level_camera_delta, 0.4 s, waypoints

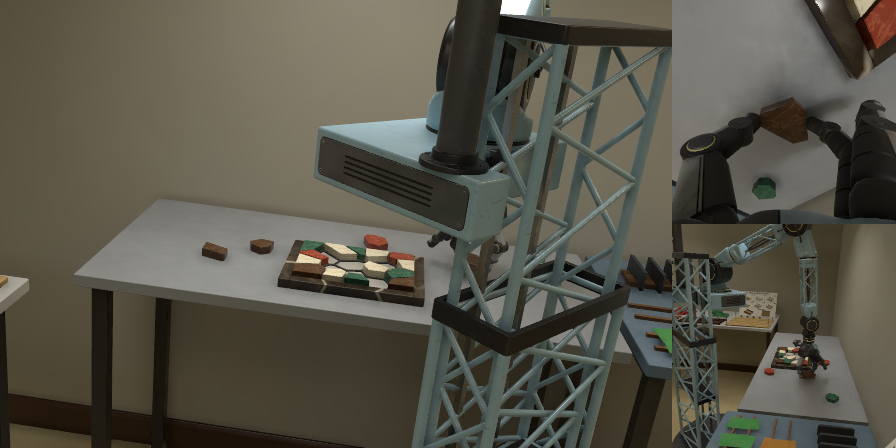R 394 629 1689, -2 100 4, -64 -4 77, 60, tips 0 -43 176, 30 106 172, 0 40 178, -30 112 166. Base. Camera 681, 3 33 94, 99 -11 0

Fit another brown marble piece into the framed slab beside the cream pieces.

R475467494500530498485t500509499i500502498m500487497r500487508 B500500500
